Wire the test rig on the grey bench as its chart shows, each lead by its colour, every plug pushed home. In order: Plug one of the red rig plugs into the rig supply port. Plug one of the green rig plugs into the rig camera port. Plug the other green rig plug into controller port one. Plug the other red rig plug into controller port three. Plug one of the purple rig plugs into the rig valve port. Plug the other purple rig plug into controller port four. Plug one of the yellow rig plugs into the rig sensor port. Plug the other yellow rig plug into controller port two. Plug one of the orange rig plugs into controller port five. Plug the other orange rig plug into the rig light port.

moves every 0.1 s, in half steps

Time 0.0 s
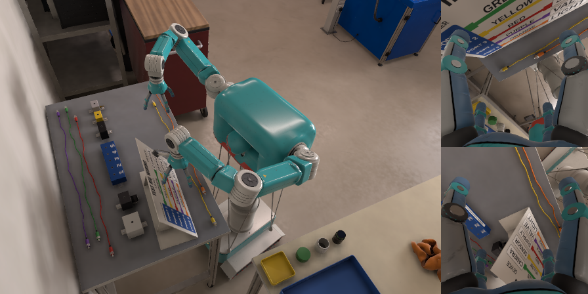C552 R450775530500600500563500422126t500427623i572500623m500572623r428500623e464736600 L481780436500600500437500578126t500573623i573500623m500427623r427500623e539737395

R502498500 L502498500
B498500497
B494500487
B489500473
R505496507 L505494507 B484500460
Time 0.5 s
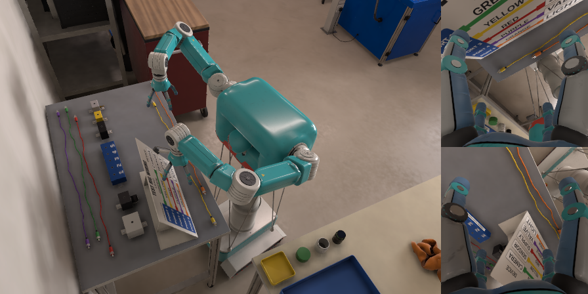C552 R455775537500600500559500420126t500427623i572500623m500572623r428500623e470736605 L481781441500600500441500580126t500573623i573500623m500427623r427500623e538737397

R505496507 L503494506 B478499450
B474498438
R502498502 L500498502 B471498425
B468497412
B466496404
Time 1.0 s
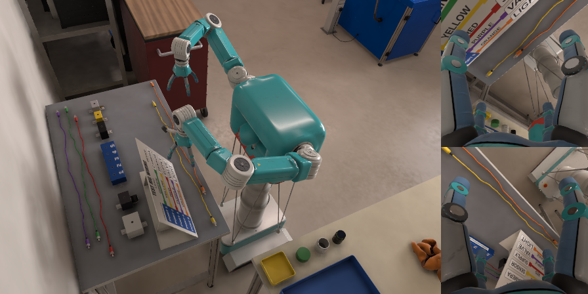C552 R478775564500600500543500410126t500427623i572500623m500572623r428500623e504736626 L485780466500600500457500590126t500573623i573500623m500427623r427500623e533737411

R504496502 B465495398
L500498502 B466494397
B468492399
R500498500 B471491403
B474489412
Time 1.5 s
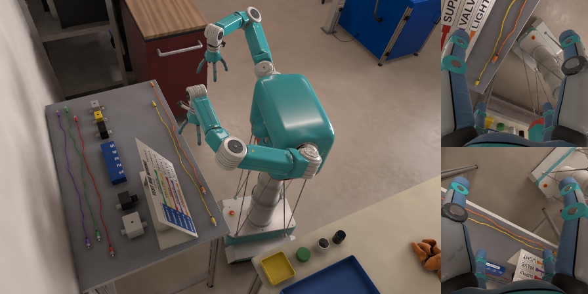C552 R513775592499600500519500402126t500427623i572500623m500572623r428500623e554735645 L495780495500600499481501598126t500573623i573500623m500427623r427500623e527737430

B479488422
B485487433
R496498500 L499500498 B491486445
R496498500 L499500498 B497484462
R496498497 L498498496 B504484473
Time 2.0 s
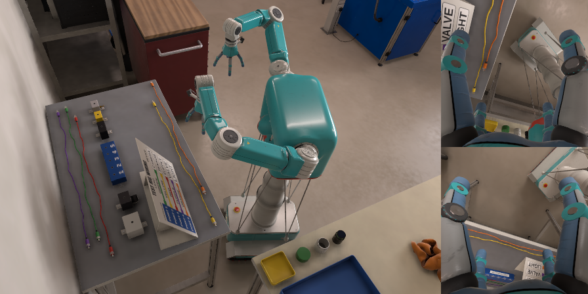C552 R531775603499600500505500400126t500427623i572500623m500572623r428500623e583736650 L500780509500600500495500600126t500573623i573500623m500427623r427500623e524737441

B512483475
B520482476
B528482477
B534482469
B539481458
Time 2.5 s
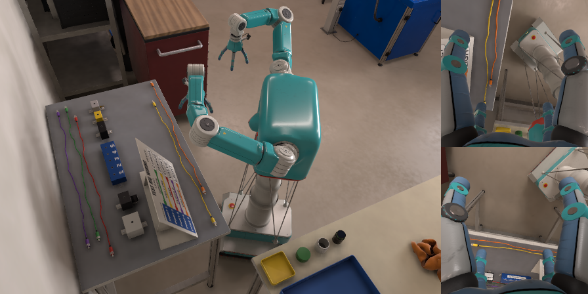C552 R537775614499600500487500401126t500427623i572500623m500572623r428500623e596736652 L489780527500600500513500599126t500573623i573500623m500427623r427500623e503737455

B543480452
B547479447
B548478443
R500498500 B548477442
B547475446
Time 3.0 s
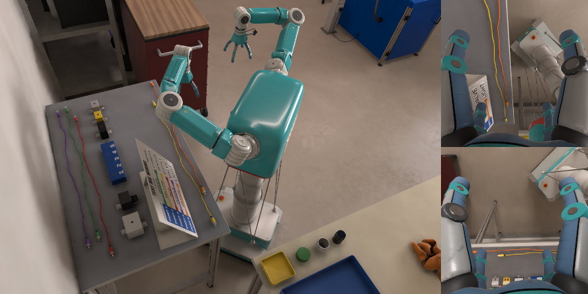C552 R543775629500600500461500408126t500427623i572500623m500572623r428500623e610736650 L474780559500600500539500592126t500573623i573500623m500427623r427500623e468737485

B544473452
B539472458
B534471467
B528469479
B520468491
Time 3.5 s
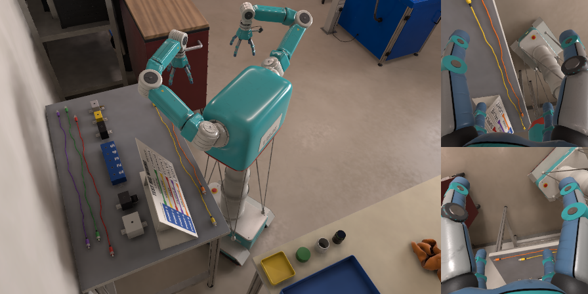C552 R549775640500600500443500418126t500427623i572500623m500572623r428500623e620736645 L467781584500600499557501582126t500573623i573500623m500427623r427500623e446737515

R500498500 B512467502
hold
hold
hold
hold
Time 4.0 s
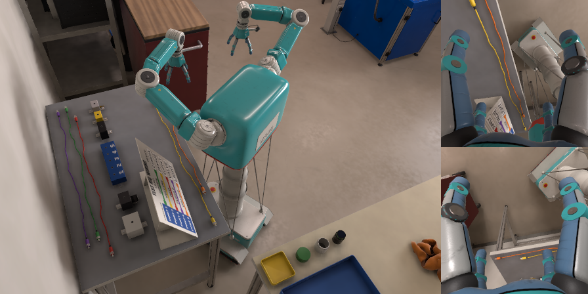C552 R545775641500600500444500417126t500427623i572500623m500572623r428500623e616736648 L464781584500600500555500583126t500573623i573500623m500427623r427500623e443737517

hold
hold
hold
hold
hold
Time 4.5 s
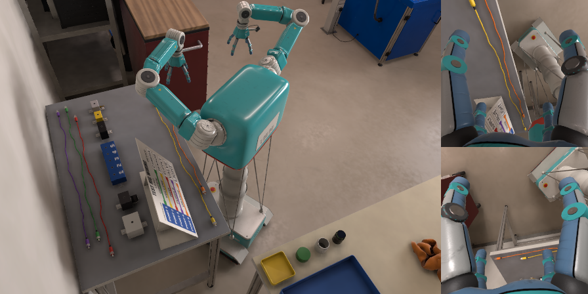C552 R545775641500600500444500417126t500427623i572500623m500572623r428500623e616736648 L464781584500600500555500583126t500573623i573500623m500427623r427500623e443737517

hold
L489502481502492501500t500494500i494500500m500506500r506500500 B500500500
L474506463504482502500t500488500i488500500m500512500r512500500
L457510443506472501500t500488500i488500500m500512500r512500500
R506496496 L450512429508466502500t500491500i489500500m500511500r511500500
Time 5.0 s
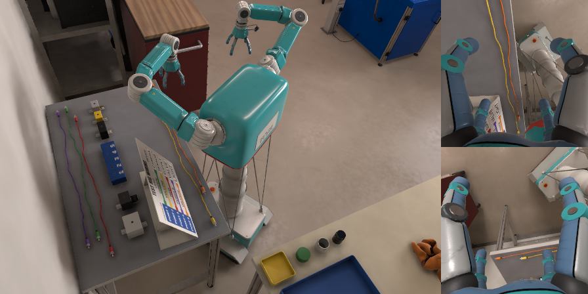C552 R544775642500600500445500417126t500427623i572500623m500572623r428500623e615736649 L457783576499600503542498591108t500561623i561500623m500439623r439500623e437737508

R509496495 L451512423507464504500t500494500i489500500m500511500r511500500
L447514423507462504500t500495500i489500500m500511500r511500500
L443514425507462504500t500495500i489500500m500511500r511500500
L446516424506462505500t500494500i489500500m500511500r511500500
L449514422506462505500t500493500i489500500m500511500r511500500
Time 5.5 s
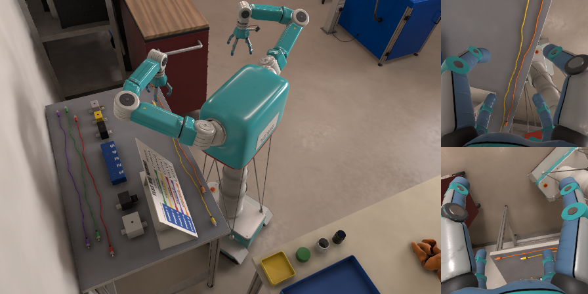C552 R545775641500600500444500417126t500427623i572500623m500572623r428500623e617736648 L443787555493599508509492599083t500552624i545500624m500455624r455500624e427739484

R501496498 L450512420506462505500t500492500i488500500m500512500r512500500
L447514421505462504500t500491500i488500500m500512500r512500500
R498498499 L445516422504462506500t500491500i488500500m500512500r512500500
L446516423504464506500t500489500i492500500m500506500r508500500
L451514423504464506500t500488500i494500500m500506500r506500500e512498421
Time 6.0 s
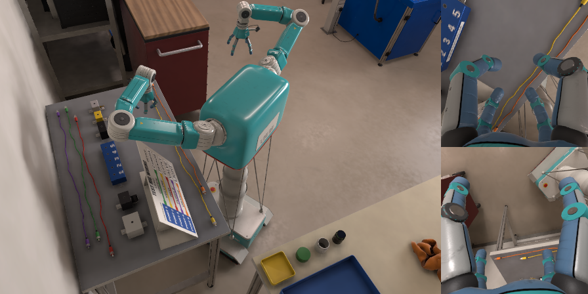C552 R545775641500600500444500417126t500427623i572500623m500572623r428500623e616736648 L428792534484598509475487596054t500537624i530500624m500470624r471500624e426741460

L453512422503462508500t500487500i496500500m500505500r504500500
L455512423503462508500t500495499i491500498m500509498r509500498
L459512420503462508500t500487495i478500491m500523491r522500491
L465510416503462508500t500497500i500500499m500500499r500500499
L473508414500464509500t500499501i506500502m500494502r494500502
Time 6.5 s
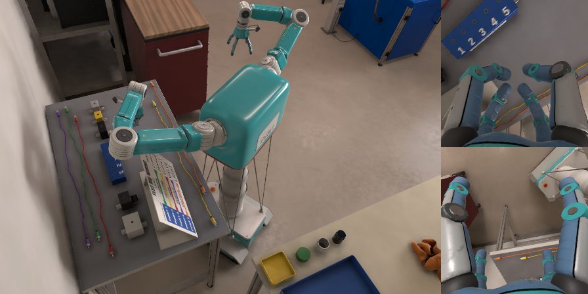C552 R545775641500600500444500417126t500427623i572500623m500572623r428500623e616736648 L417796512475597505444481581028t500524622i518500620m500483620r482500620e431741440

L478506413500464509500
L483504412500462509500
L488504410499462506500
L494502408498462508500
L499502406498462508500
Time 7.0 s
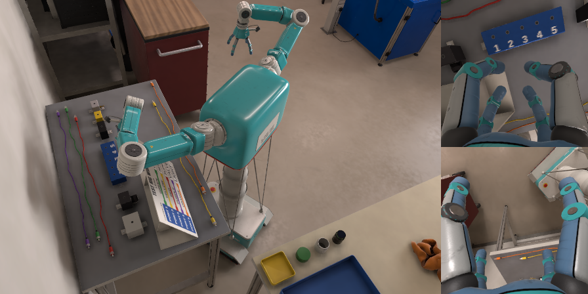C552 R545775641500600500444500417126t500427623i572500623m500572623r428500623e616736648 L414797488467594494421476557038t500526623i525500623m500475623r475500623e442740422

L499502406498464508500
L499502406497464507500
L499500406497462507500
L498500408497462507500
L498502408495462506500
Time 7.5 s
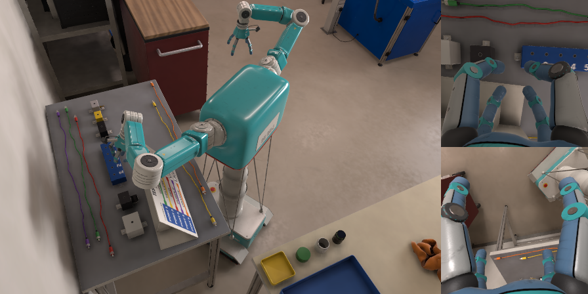C552 R545775641500600500444500417126t500427623i572500623m500572623r428500623e616736648 L413798462465592480408471528038t500526623i525500623m500474623r475500623e458737409

L499502406495462506500
L499502406495462506500
L500500409495462506500e547498476
L500500409493462505500
L497500410493464505500
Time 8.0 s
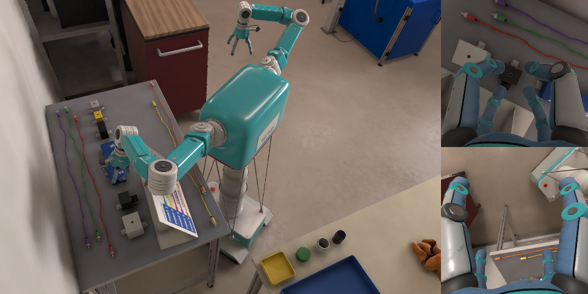C552 R545775641500600500444500417126t500427623i572500623m500572623r428500623e616736648 L413799437471588464406467496038t500526623i525500623m500474623r475500623e471735402

L498502408493464505500
L498502408493462505500
L498502408492462503500
L497502410492462503500
L497506414492462503500
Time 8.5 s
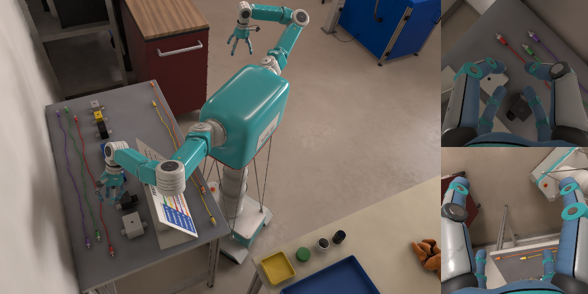C552 R545775641500600500444500417126t500427623i572500623m500572623r428500623e616736648 L413800412483585449414462466038t500526623i525500623m500474623r475500623e478733400

L499512420492464503500e498504499
L499520428492464503500e486508502
L497528437492462503500e475508506
L499538448491462500500
L498548459491462500500
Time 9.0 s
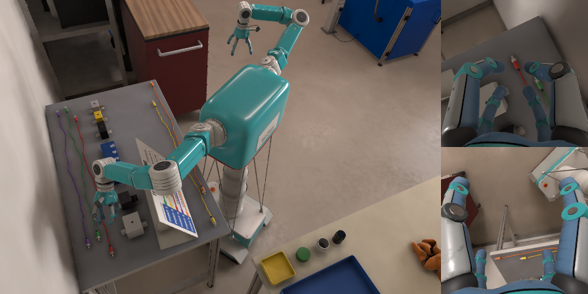C552 R545775641500600500444500417126t500427623i572500623m500572623r428500623e616736648 L413808395501580440431458442038t500526623i525500623m500474623r475500623e474735401

L500558469492464498500
L500568478492464498500
L500578487492462498500
L500582496492464498500
L500568500494470499500
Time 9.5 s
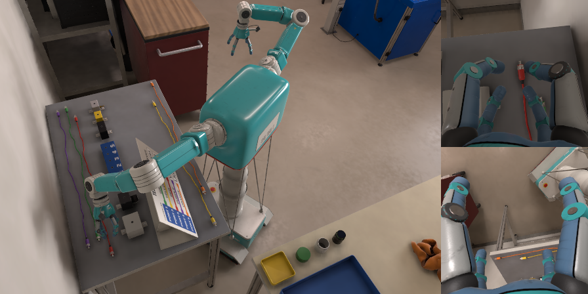C552 R545775641500600500444500417126t500427623i572500623m500572623r428500623e616736648 L413828390524575438453453425038t500526623i525500623m500474623r475500623e457742407

L502548501496478498500
L502526501
L500508500500498500500
hold
hold
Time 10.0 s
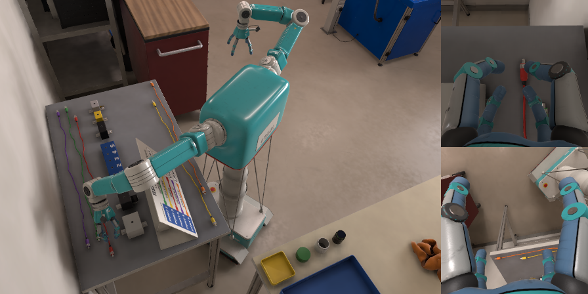C552 R545775641500600500444500417126t500427623i572500623m500572623r428500623e616736648 L413833391528574439458453423038t500526623i525500623m500474623r475500623e452746410

hold
hold
L503496499
L503494499
hold
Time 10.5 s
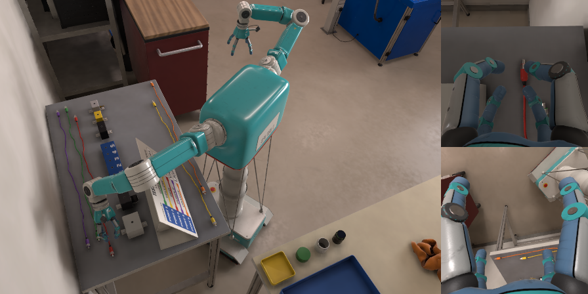C552 R545775641500600500444500417126t500427623i572500623m500572623r428500623e616736648 L413832390528574439458453423038t500526623i525500623m500474623r475500623e452746410

hold
hold
L498512490
L494526479500498500500
L493536472
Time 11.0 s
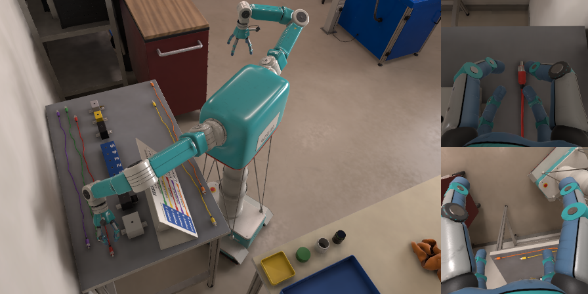C552 R545775641500600500444500417126t500427623i572500623m500572623r428500623e616736648 L412836388529574439458453422038t500526623i525500623m500474623r475500623e451748411

L492542471500498500500
L494548475
L495550482
L498538490e481520515
L499524497
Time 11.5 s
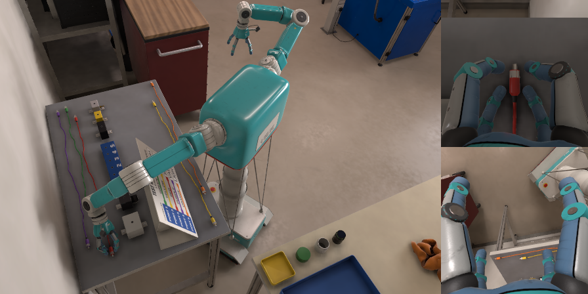C552 R545775641500600500444500417126t500427623i572500623m500572623r428500623e616736648 L411848383529574439459453422038t500526623i525500623m500474623r475500623e445755414

hold
L503502499
hold
hold
L499502497t500495500i495500500m500505500r505500500
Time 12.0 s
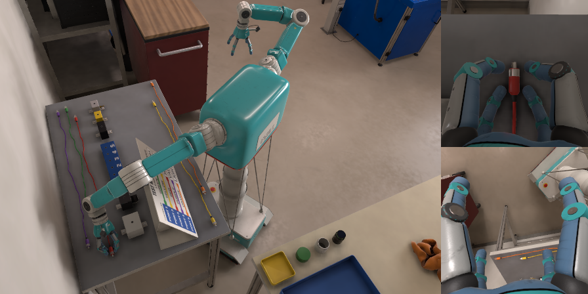C552 R545775641500600500444500417126t500427623i572500623m500572623r428500623e616735648 L411848383529574440459452422037t500526623i525500623m500475623r475500623e444756415

L499506497
L499506497502500501500t500495500i495500500m500505500r505500500
L501504498t500495500i495500500m500504500r504500500
Lt500495500i495500500m500504501r504500501
Lt500495500i494500500m500499501r499500501
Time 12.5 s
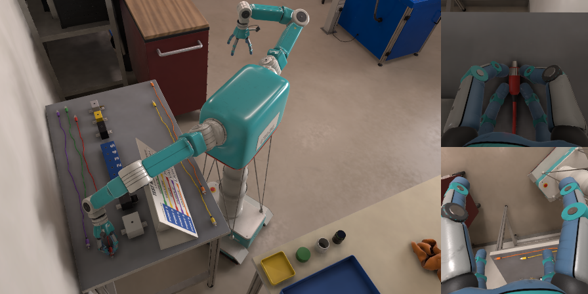C552 R545775641500600500444500417126t500427623i572500623m500572623r428500623e616735648 L411849383529575440459453422022t500517623i518500623m500482623r482500623e444756415

L501502498t500495500i494500500m500498500r498500500
Lt500495500i494500500
Lt500495500i494500500
Lt500495500i494500500
Lt500495500i494500500
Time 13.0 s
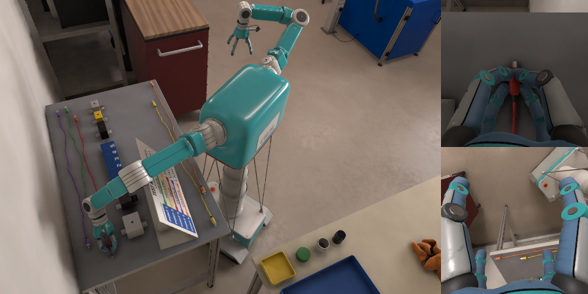C552 R545775641500600500444500417126t500427623i572500623m500572623r428500623e616735648 L411849383529575440459453422015t500510623i510500624m500482622r482500622e444756415

Lt500495500i494500499
Lt500498500i497500499m500499501r499500501
Lt500488492i481500487m500516492r516500492
Lt500491493i485500490m500513494r513500494
Lt500496496i491500494m500506497r507500497
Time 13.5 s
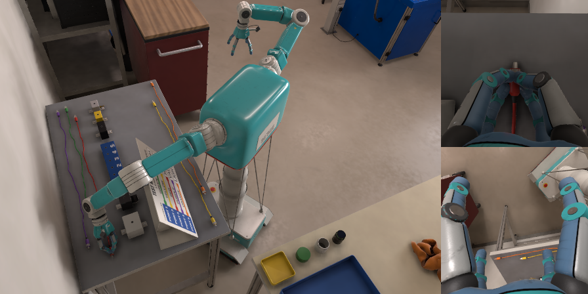C552 R545775641500600500444500417126t500427623i572500623m500572623r428500623e616735648 L411849382529575440459453422009t500506622i507500623m500484622r483500622e444756415

Lt500496498i491500495m500506498
L500500500t500495498i489500494r508500497
L500494500t500494497i487500493m500508496r509500496
L500484500t500493496i486500492m500510495r511500495
L500474500t500492495i486500491m500511494r512500494
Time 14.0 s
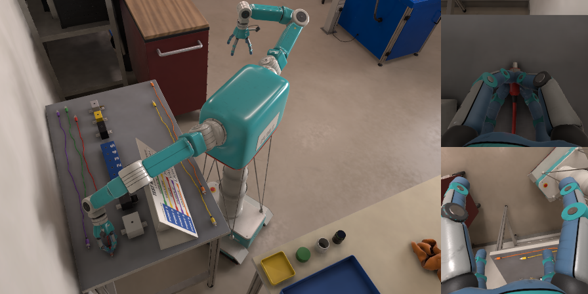C552 R545775641500600500444500417126t500427623i572500623m500572623r428500623e616736648 L411848383529575440459453422009t500506622i506500622m500484622r483500622e445756415

L500468500t500491495i485500491m500512495r513500494
L500470500t500491494i484500490m500513494r514500493
L500476500t500490494i483500489m500514493r515500492
Lt500489493i482500488m500515492r516500491
L501494498i481500487m500516491r517500491
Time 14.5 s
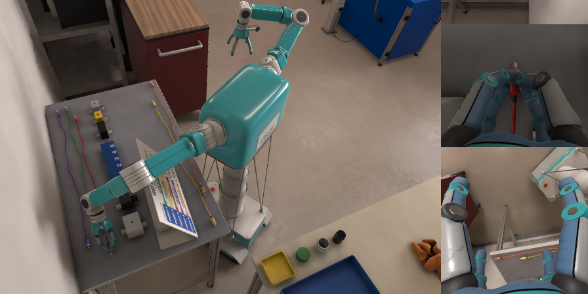C552 R545775641500600500444500417126t500427623i572500623m500572623r428500623e616735648 L411842383529575440459453422008t500505621i506500622m500484622r484500621e447752413

Lt500488492i480500486m500518490r518500490
Li479500484m500519489r519500489
Lt500487491i478500484r520500488
L504490502505506503500t500486491i477500483m500520488r522500488
L506482505512514503500t500485490i476500482m500521487r523500487
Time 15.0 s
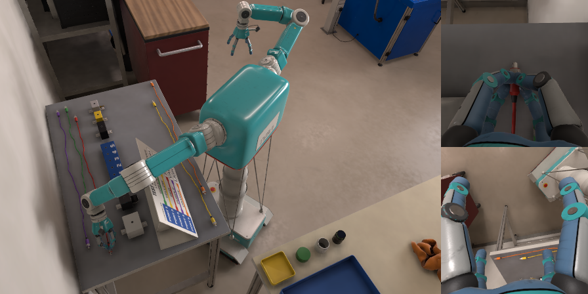C552 R545775641500600500444500417126t500427623i572500623m500572623r428500623e616736648 L411841383526577441457455422007t500505621i506500622m500484621r484500621e448751412

L508472506519520507500t500485489i475500480m499523486r523500485
L510466507522526509500t500484489i474500479m499524485r524500484
L510464507525528508500t500484488i473500478m499524484r525500483
L510464507526528506500t500483487i472500477m499525483r526500482
L509464509527528504500i471500476m499526483r527500482
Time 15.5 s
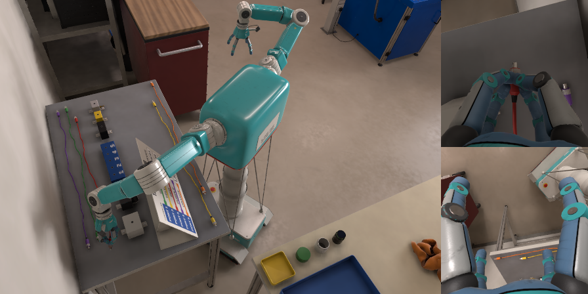C552 R545775641500600500444500417126t500427623i572500623m500572623r428500623e616736648 L413833385508589455441468426006t500504620i506500622m500485621r485500621e462740405

L509466509527528504500t500483487m499526482r527500481
L510466507528528502500
L508466506526528502500m499526482e550486484
L507468508527528500500m499526482
L508468511528528498500m499526482
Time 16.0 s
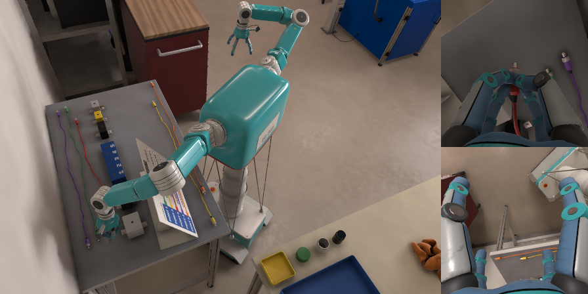C552 R545775641500600500444500417126t500427623i572500623m500572623r428500623e616736648 L415825388498598478423485438005t500503620i506500622m500485621r485500621e475734401

L509468509527528495500m499526482
L510470512527528495500m499526482
L508470511526528493500m499526482
L510470512526528493500m499526482
L509472513524528492500
